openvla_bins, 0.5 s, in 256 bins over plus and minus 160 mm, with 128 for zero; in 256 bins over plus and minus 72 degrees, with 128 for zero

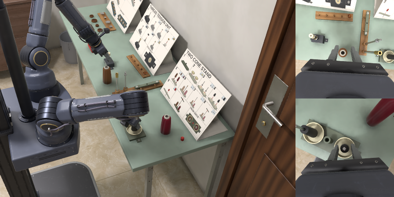R -67 133 1697, 26 43 86, 80 41 -44, 40. L -223 -234 1904, 42 51 75, 43 62 -66, 40. Base. Camera 1302, 4 -74 -67

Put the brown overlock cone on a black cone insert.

136 97 97 128 129 129 92 122 147 147 126 129 133 171 128 128 128
